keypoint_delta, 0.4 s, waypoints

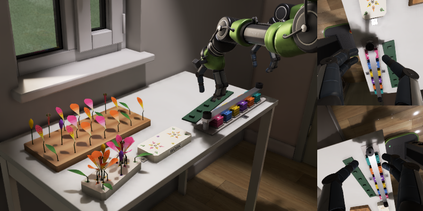R 443 461 1390, 0 100 0, 62 0 -78, 54, tips 0 -36 146, 12 35 146, -12 35 147. L 186 461 1095, 0 100 0, -55 0 83, 55, tips 0 37 145, 12 -35 146, -12 -35 146. Base. Camera 608, 2 43 90, 100 -4 0

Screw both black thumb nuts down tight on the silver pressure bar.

done
